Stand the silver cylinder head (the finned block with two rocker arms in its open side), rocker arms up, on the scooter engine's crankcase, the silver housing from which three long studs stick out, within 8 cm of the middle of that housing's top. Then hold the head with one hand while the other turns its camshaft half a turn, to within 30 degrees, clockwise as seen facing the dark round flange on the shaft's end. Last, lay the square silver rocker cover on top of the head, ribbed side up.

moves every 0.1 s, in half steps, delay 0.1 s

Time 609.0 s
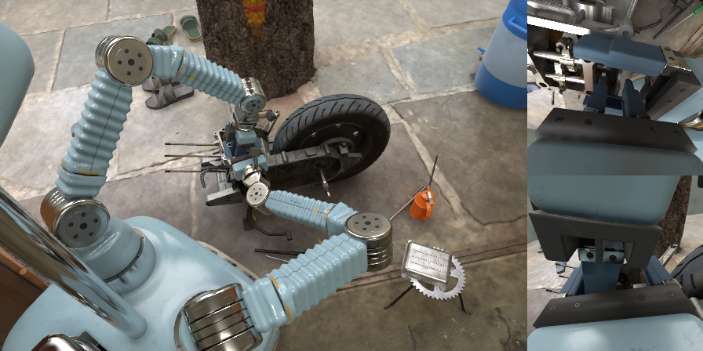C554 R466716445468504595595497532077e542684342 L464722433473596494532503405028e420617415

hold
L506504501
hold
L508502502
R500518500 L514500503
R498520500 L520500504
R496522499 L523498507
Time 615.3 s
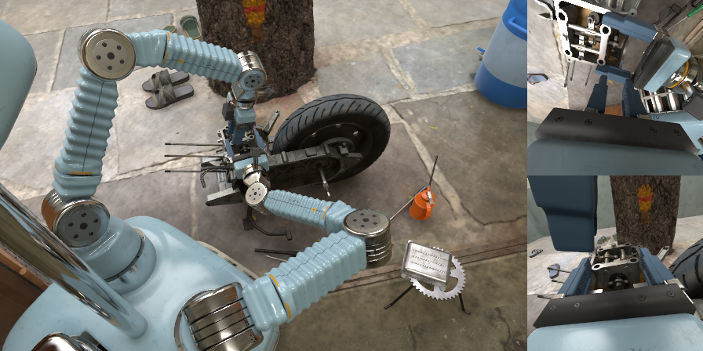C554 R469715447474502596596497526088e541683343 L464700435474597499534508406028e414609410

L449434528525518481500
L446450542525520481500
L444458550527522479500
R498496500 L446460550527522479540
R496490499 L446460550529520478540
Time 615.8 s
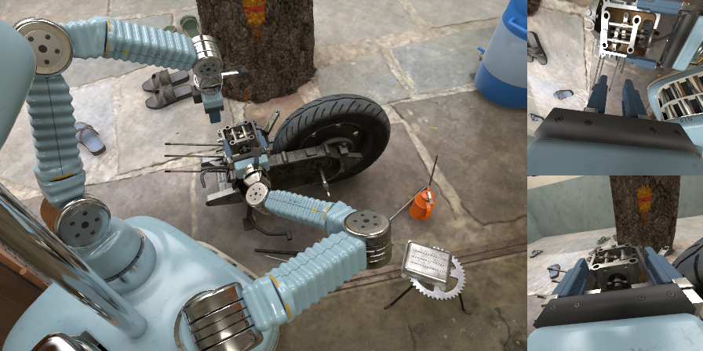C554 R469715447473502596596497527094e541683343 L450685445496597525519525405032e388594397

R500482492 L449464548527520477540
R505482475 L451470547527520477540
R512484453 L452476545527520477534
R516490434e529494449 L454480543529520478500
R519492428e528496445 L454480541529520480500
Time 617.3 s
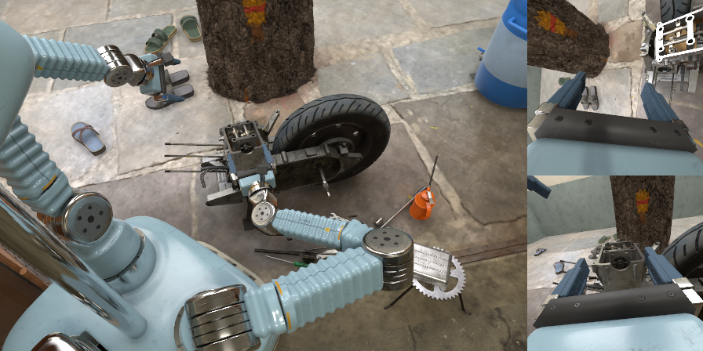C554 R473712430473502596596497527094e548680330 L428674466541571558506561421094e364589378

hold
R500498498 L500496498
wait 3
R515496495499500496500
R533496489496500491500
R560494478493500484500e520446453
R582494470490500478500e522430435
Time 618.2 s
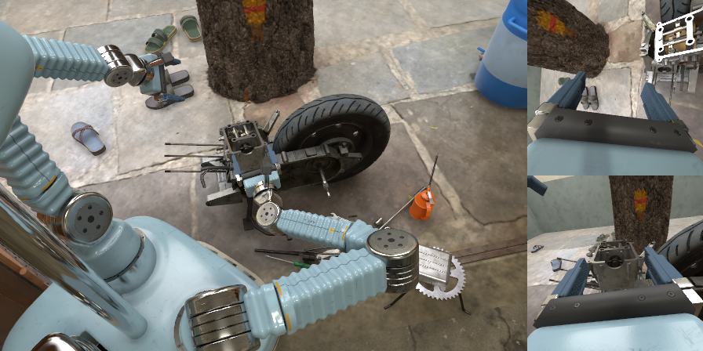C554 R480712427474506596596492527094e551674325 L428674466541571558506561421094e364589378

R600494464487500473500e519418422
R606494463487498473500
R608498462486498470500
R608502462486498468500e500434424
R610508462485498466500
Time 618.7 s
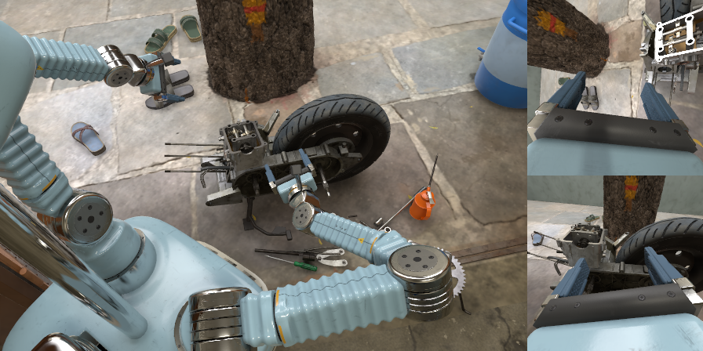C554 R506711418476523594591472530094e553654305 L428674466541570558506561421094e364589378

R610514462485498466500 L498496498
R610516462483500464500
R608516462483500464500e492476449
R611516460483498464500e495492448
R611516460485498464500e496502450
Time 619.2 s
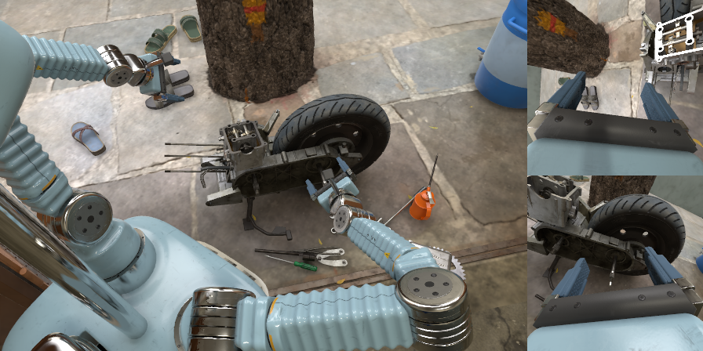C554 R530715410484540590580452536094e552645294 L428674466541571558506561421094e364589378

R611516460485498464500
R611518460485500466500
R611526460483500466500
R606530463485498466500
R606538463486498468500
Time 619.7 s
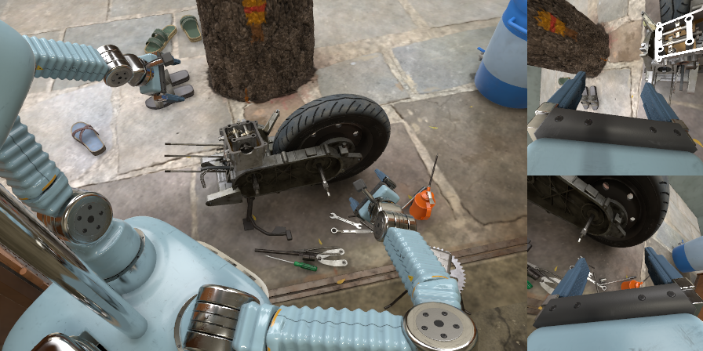C554 R561722399498556583560434546094e552652280 L428674466541571558506561421094e364589378

R604542463486500470500
R604544463486500468500
R604542463486500468500
R604542463486500468500e503532503
R604542465486500468500e504532509
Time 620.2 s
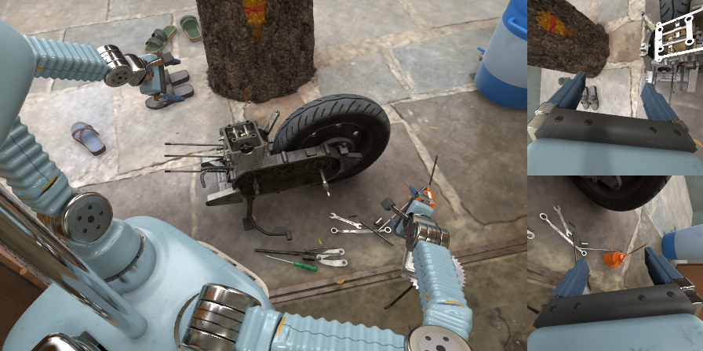C554 R587734390514564575541427555094e553664277 L428674466541571558506561421094e364589378

R599540466488498471500e505534513
R593536467489500473500e504536511
R573526475490500478500
R548518484493500484500
R524504493
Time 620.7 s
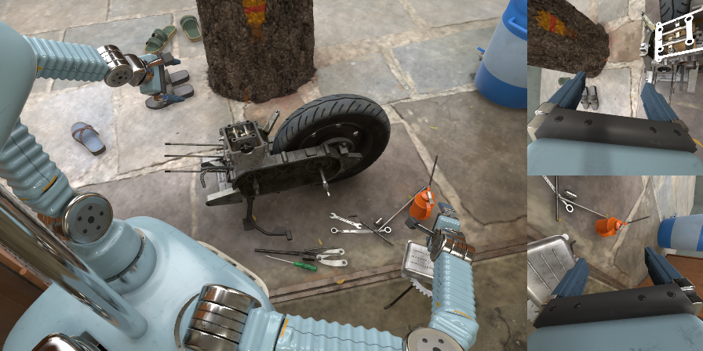C554 R607743383526567570525426562094e553672279 L428674466541571558506561421094e364590377

hold
hold
hold
hold
hold
R498494502
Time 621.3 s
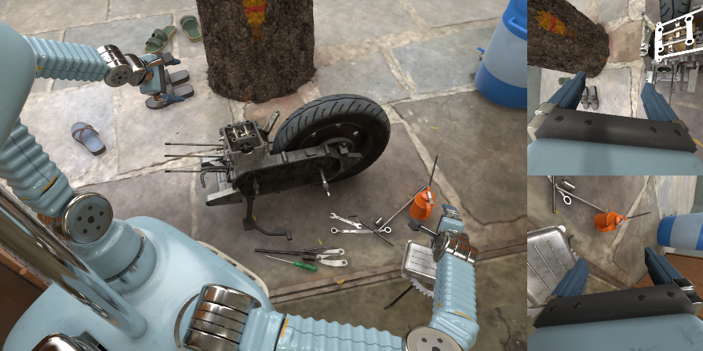C554 R608743382527567569525426562094e553673279 L428674466541571558506561421094e364590377

hold
hold
hold
R504512511
R508528522
R508548530
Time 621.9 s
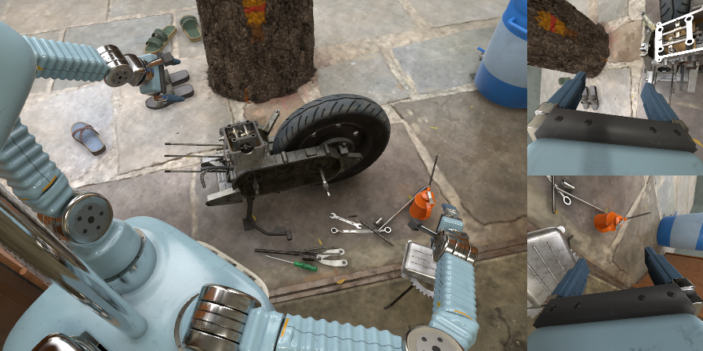C554 R609744383527567570525425562094e553673280 L428674466541570558506561421094e364590377

R509554526
R505552515
R500540502
R489522483
R481508473
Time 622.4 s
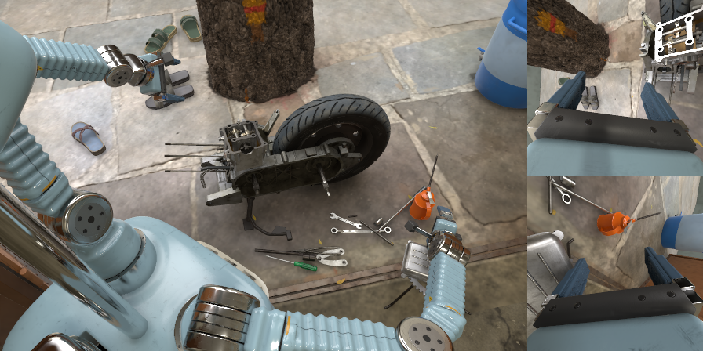C554 R610757388527567570525426562094e553685286 L428674466541571558506561421094e364590377

R480498471
R480498477
R487498485 L500498500
hold
hold
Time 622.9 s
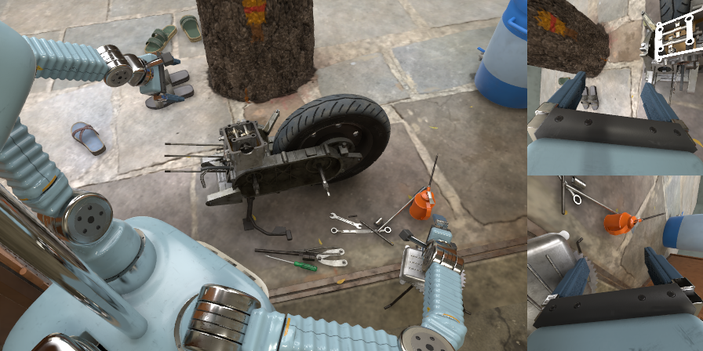C554 R606758382527566570525425562094e553681281 L428674466541571558506561421094e364590378

hold
R498484500
R498472500500502498500
R497462497501506496500e506436509
R489464494503508497500e502442500
R480470490505510497500e494488470
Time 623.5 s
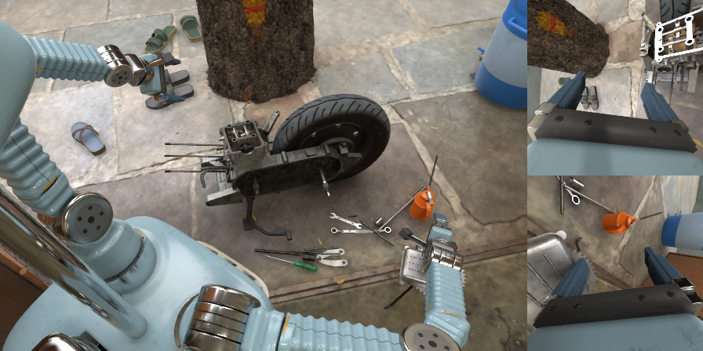C554 R606754382529566569525425561094e554675282 L428674466541571558506561421094e364590378

R467484483508518493500e472586418
R467486474513528486500
R473482464516536483500
R473482464516536483500
R469488463514536483500
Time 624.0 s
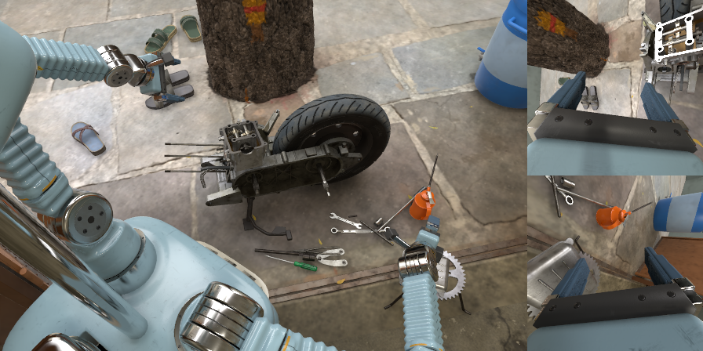C554 R599750377546558567529419551094e546693265 L428674466541571558506561421094e364590378

R465490464514536483500
R463490461514536483500e424598482
R463490463516534483500e433576488
R461492463514534484500e440562493
R459494463514534484500e445556499
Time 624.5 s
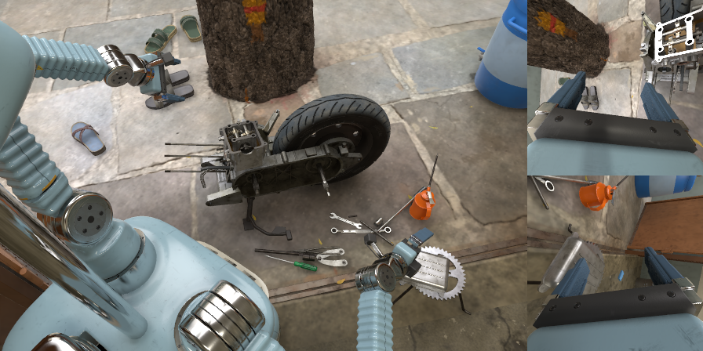C554 R589747366574540554529409529094e524723257 L428674466541571558506561421094e364589378

R459492461514534484500e450548504
R461494463514534484500e456544507
R461500463514532483500e461536508
R462514467512528480466e469530510
R469540475511520478500e482518508
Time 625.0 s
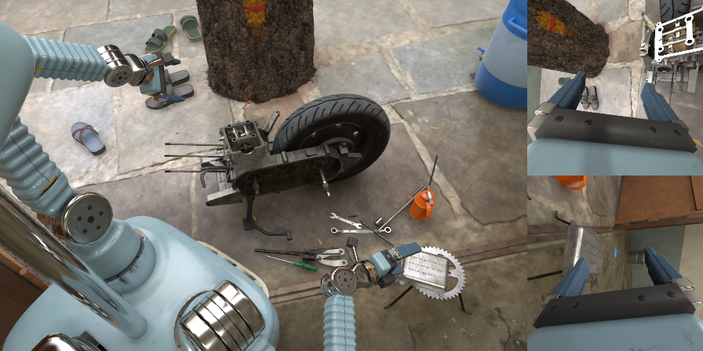C554 R579747357591524534522403510094e514732258 L428674466541571558506561421094e364590378

R475564484509512475500e501508515
R481582492509506475500e524496523
R485586495507502477500e539492537
R492568498505500485500e539490539
R498546500504500493500e530494533
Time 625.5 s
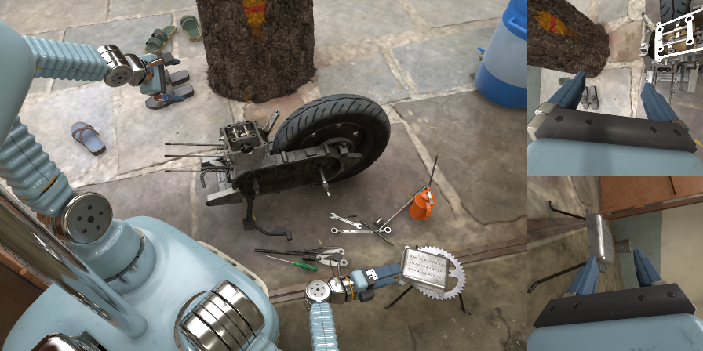C554 R574763354596504528504400502060e517732262 L428674466541571558506561421094e364589378

R500522500501500496500e519496518
hold
hold
hold
R513498499500498502500e512490501
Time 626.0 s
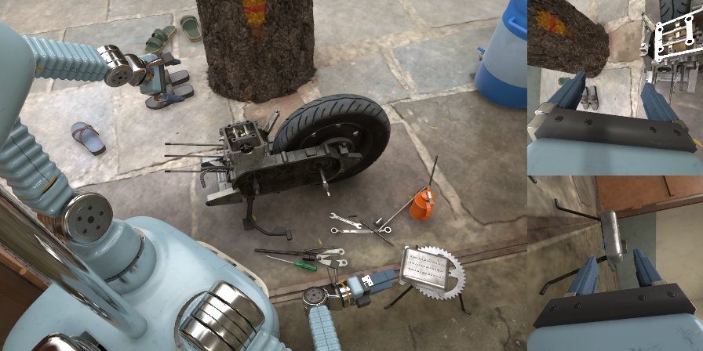C554 R574769354596499529499400500060e521732267 L428674466541571558506561421094e364590378

R525498499500496500500e524478503
R534498503500496500500e536470512
R538498506500496500500
R537498508
R533496509
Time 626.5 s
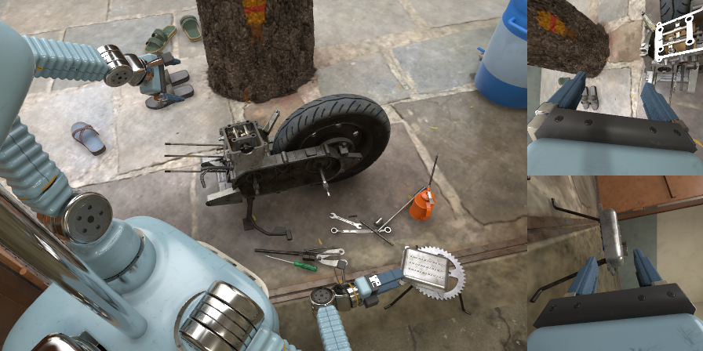C554 R580770354595500531500400500060e527727269 L428674466541570558506561421094e364589378

R525496509
R517498506
hold
R502496500
hold
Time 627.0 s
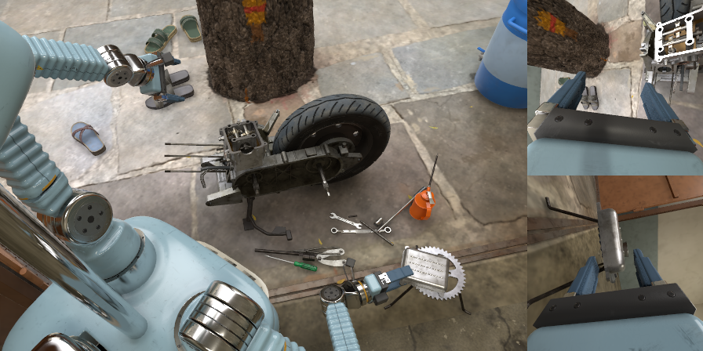C554 R586770356595500531500400500060e529726271 L428674466541571558506561421094e364589378

R500496500500500500460
R500496500500500500460
R500496500500500500460
R500496500500500500461
hold
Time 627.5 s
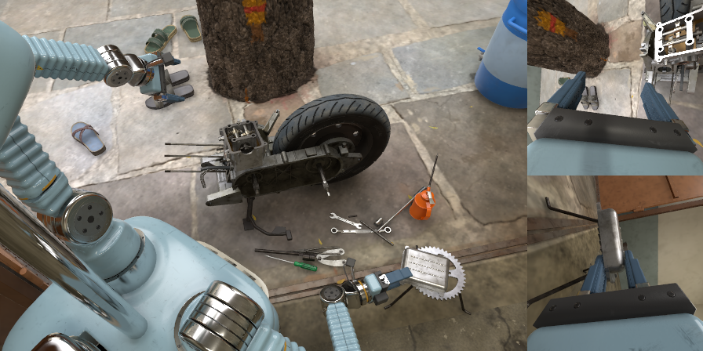C554 R586769356595500532499400500032e529726271 L428674466541571558506561421094e364589378

hold
hold
R500504500497500503500
hold
hold
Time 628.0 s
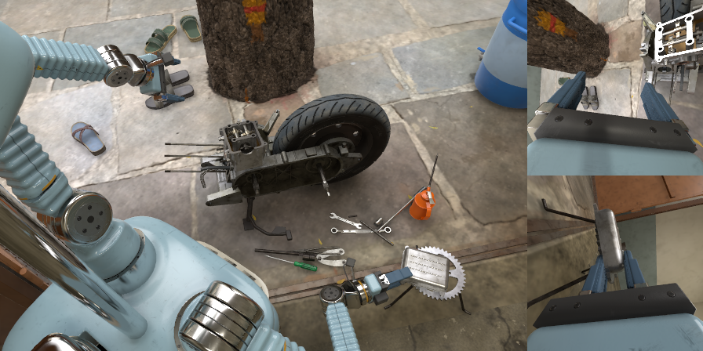C554 R586769356595497532498400498030e529726271 L428674466541571558506561421094e364589378

hold
R498494502495498505500
R495482503495496505500
R491462506497492503500
R485444513500486502500
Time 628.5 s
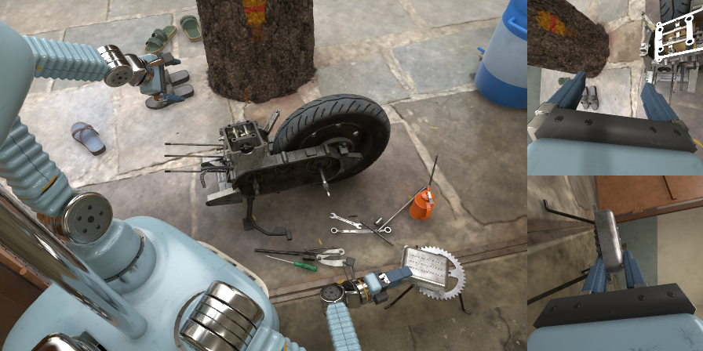C554 R585767357594500533500400501030e529725270 L428674466541571558506561421094e364589378

R477432524500480498500
R468430536502472498500
R457432546502466500500
R452434551502462500500
R448436554502460500500
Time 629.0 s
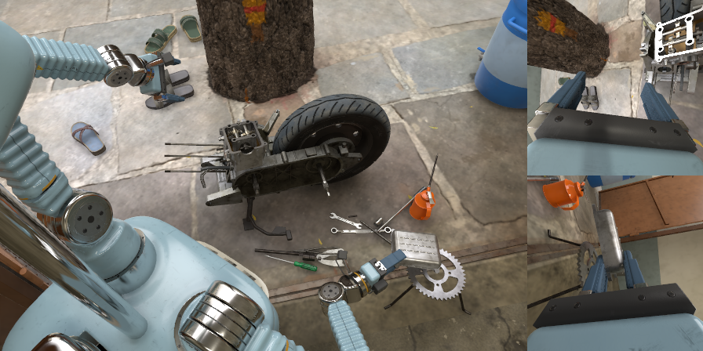C554 R576750366583502556502400501030e537711263 L428674466541571558506561421094e364589378

R446438554502460500500
R446436554502460500500e523448497
R446436552502460498500
R444434553502460498500
R444434553502460500500
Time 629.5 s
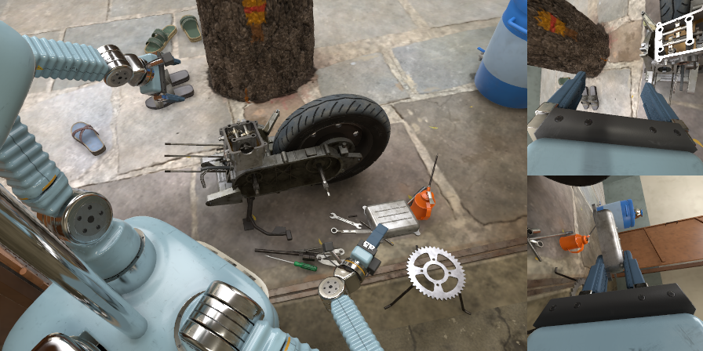C554 R564737378561503579503400501030e542699262 L428674466541571558506561421094e364589378

R444436551502460500500
R444438550502460500500
R443438549502460500500
R443442549502460502500
R440448551502460502500
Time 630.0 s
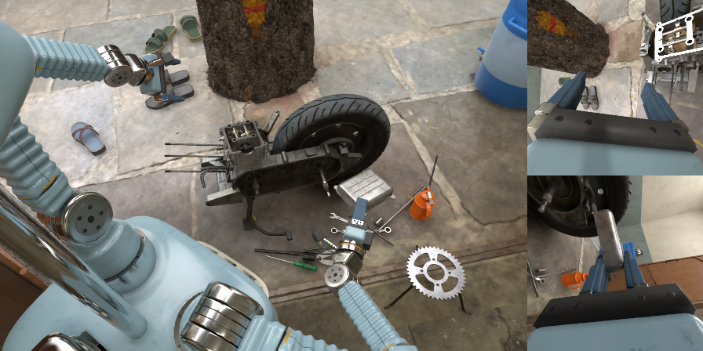C554 R549723391530503595504400502030e548684266 L428674466541571558506561421094e364589378

R440454551502460502500
R438456550504460501500
R436458550504460501500
R436460550503460503500
R439460548503462503500
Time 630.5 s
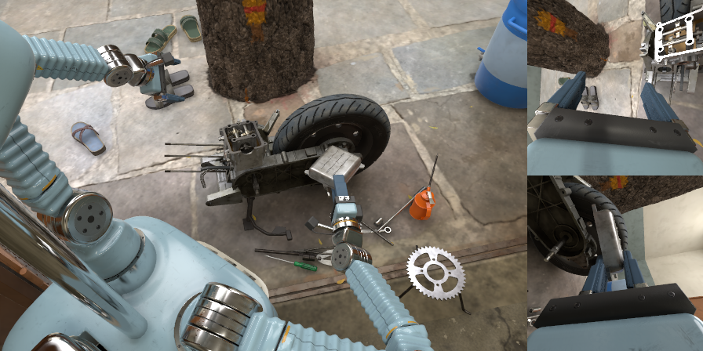C554 R532711405491503600505400503030e551681273 L428674466541571558506561421094e364589378

R443462547502464502500
R441462549502462502500e525432583
R437460548502460502500e525390605
R435460545502458502500e513394613
R435462545502460502500
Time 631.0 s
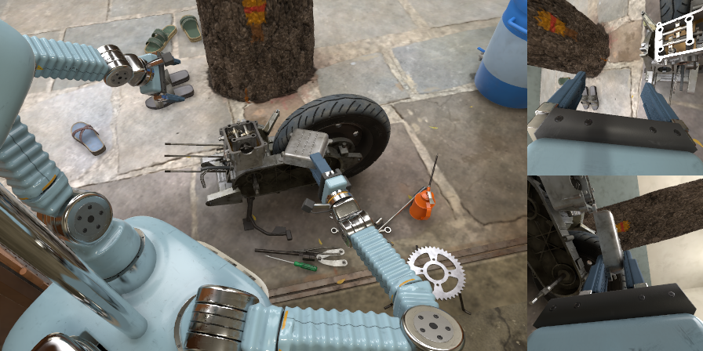C554 R517703417458502591506400505029e555666293 L428674466541571558506561421094e364589378

R432466549502462502500
R426476558502466502500
R421486565502468502500e481490610
R416496570502470502500e476510611
R413500571502472502500e468514614
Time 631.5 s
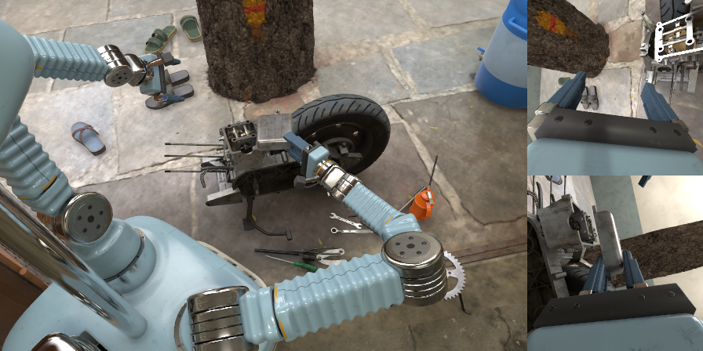C554 R500699430434501575506400506029e552657315 L428674466541571558506561421094e364589378

R413500571502474502500e460514612
R420502567502476502500e456516601
R438500550500482502500e463518576
R460498532500488500500e473512551
R483496515502494500500e487510524
